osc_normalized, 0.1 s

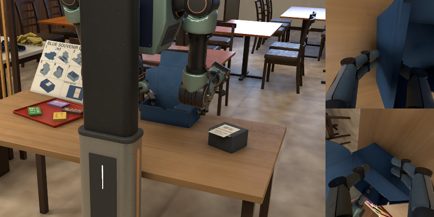R 500 -121 78, 36 42 -83, -76 -39 -52, 44, tips 0 -29 144, 12 32 146, -12 31 146. L 488 133 28, 9 -30 -95, -3 -96 30, 12, tips 0 21 143, 12 -8 144, -12 -8 144. Base. Camera -1281 -653 715, 88 35 -33, 38 -92 3

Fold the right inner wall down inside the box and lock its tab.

[-0.005, 0.002, 0.023, -0.011, -0.014, 0.035, 0.35, 0.000, 0.000, 0.000, 0.000, 0.000, 0.000, 0.000, 0.000, 0.000, 0.000, 0.000, 0.000, 0.000, 0.000, 0.000, 1.00, 0.000, 0.000, 0.000, 0.000, 0.000, 0.000, 0.000, 0.000, 0.000, 0.000, 0.000, 0.000]
